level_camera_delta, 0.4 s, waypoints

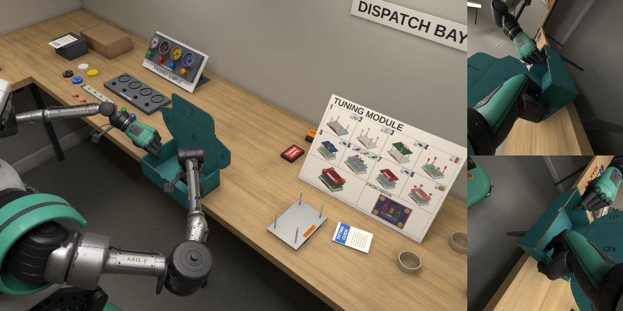R -115 963 880, 43 90 6, -69 28 66, 10, tips 16 31 123, 15 69 125, 6 44 70, -10 41 63, -22 40 56. L -269 961 1034, 42 90 9, -71 26 65, 0, tips 14 -37 122, 16 -57 123, 7 -46 63, -10 -43 56, -22 -42 51. Base. Camera 1886, 0 68 73, 100 0 0

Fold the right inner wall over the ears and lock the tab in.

R503502499503499504497t500500499i501494499m500500500r500500500l501500499 L500510499500501502500t502489497i501511496m500501500r500501501l500500500 B500500500
